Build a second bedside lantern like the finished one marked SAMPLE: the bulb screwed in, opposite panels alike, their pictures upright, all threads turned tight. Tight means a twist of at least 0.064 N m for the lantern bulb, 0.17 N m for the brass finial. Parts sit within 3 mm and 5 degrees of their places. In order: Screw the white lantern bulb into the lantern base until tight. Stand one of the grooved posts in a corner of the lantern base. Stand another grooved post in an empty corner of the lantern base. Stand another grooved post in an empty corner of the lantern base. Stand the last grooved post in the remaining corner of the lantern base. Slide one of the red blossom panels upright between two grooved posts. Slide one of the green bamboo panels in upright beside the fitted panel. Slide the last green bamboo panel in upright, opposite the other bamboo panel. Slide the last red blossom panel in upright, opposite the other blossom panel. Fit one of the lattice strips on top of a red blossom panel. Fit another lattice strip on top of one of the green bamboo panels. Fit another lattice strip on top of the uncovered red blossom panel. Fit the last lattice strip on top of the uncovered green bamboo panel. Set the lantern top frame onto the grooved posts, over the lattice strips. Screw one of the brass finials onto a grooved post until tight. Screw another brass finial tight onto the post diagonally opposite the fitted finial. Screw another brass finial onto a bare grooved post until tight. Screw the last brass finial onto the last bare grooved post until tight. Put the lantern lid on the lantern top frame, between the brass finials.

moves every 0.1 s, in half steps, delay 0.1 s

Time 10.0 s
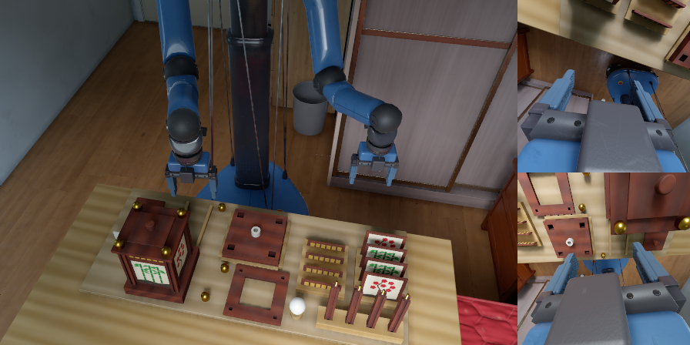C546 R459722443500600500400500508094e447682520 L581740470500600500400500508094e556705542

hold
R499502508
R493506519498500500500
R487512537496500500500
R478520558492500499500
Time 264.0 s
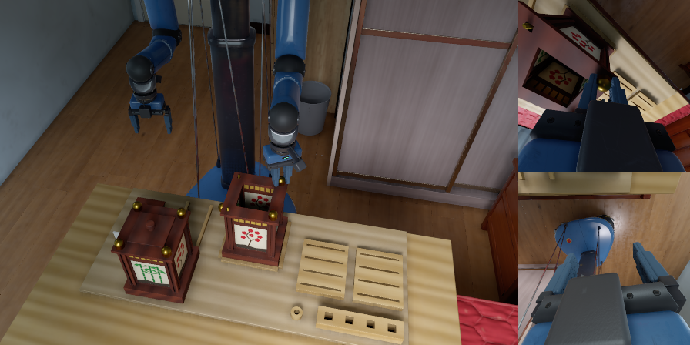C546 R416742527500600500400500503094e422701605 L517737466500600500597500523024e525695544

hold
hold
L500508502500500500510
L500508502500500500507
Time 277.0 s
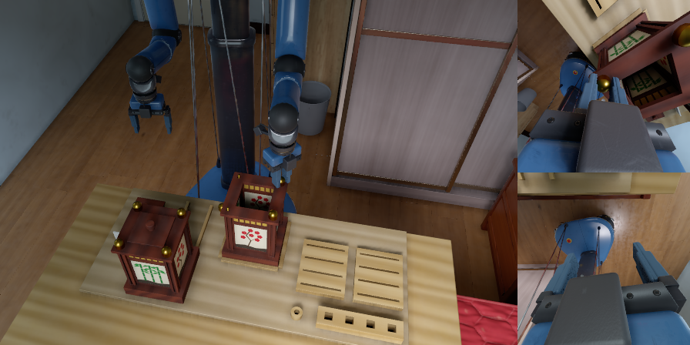C546 R416742527500600500400500503094e422701605 L517737466500600500410500456024e525695544

L500506502500616500500
L500506502500616500500
L500506502502616500500
L500506502502616500500
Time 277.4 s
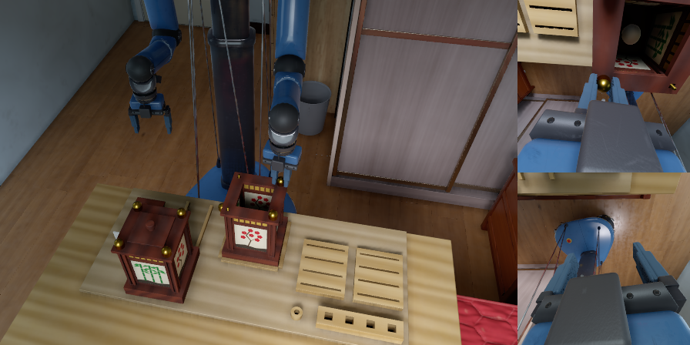C546 R416742527500600500400500503094e422701605 L517737466500600500409500542024e525695544

L500506502500616500500
L500506502500616500500
L500506502500616500500
L500506502500616500500
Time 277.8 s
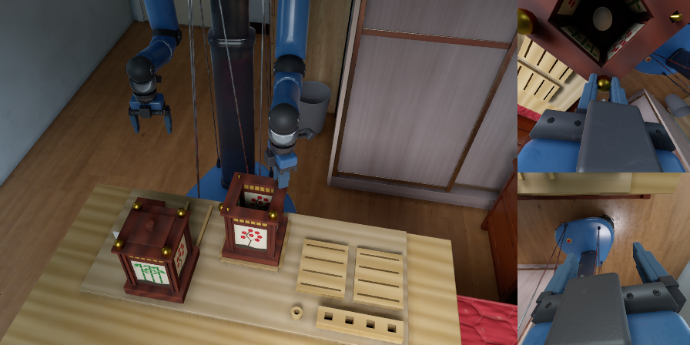C546 R416742527500600500400500503094e422701605 L517737466500600500476500597024e525695544

L500506500500616500500
L500506500500616500500
L500506500500616500500
L500506500500616500500
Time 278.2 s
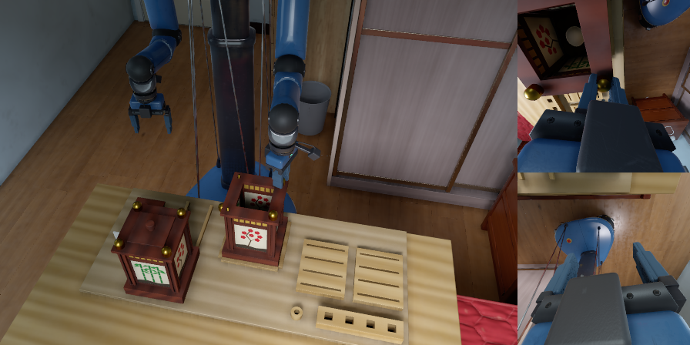C546 R416742528500600500400500503094e422701605 L517737466500600500561499579024e525695544

L500506500500610502500
L500506500500588502500
L500506500500562502500
L500506500498532502500
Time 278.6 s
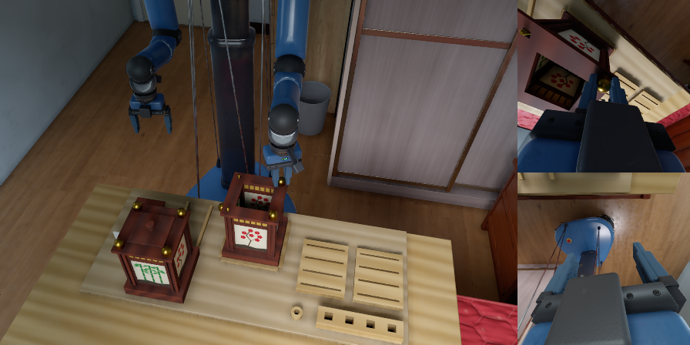C546 R416742528500600500400500503094e422701605 L517737466500600501598499517024e525695544

hold
L500506502500502500500
hold
hold
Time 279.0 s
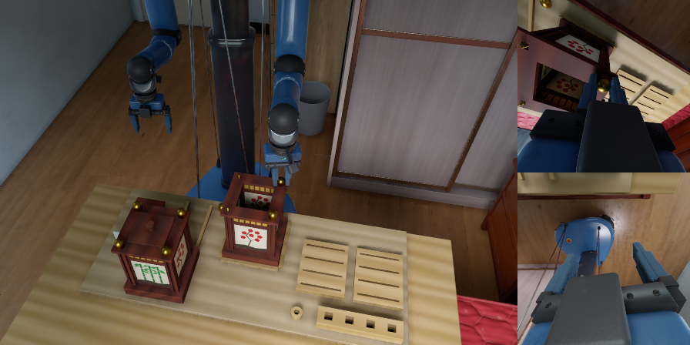C546 R416742527500600500400500503094e422701605 L517737466500600500600500507024e525695544

L500506500500498500510
L500506500500498500507
hold
hold
L500500500500494500500
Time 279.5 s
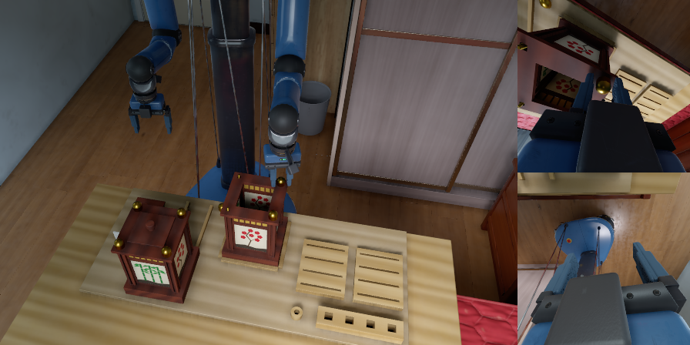C546 R416742527500600500400500503094e422701605 L517738467500600500600500508031e525696545

L500498500500472500500
L500498500500446500500
L500498500500418500500
L500498502500398500500
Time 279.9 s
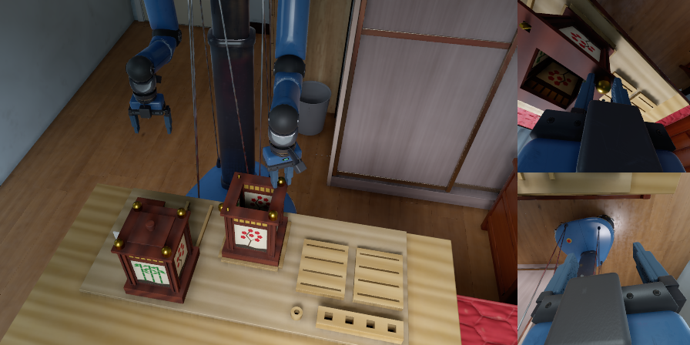C546 R416742527500600500400500503094e422701605 L517738466500600500593500537031e525695544

L500498500500390500500
L500498500500388500500
L500498500500386500500
L500498502500386500500
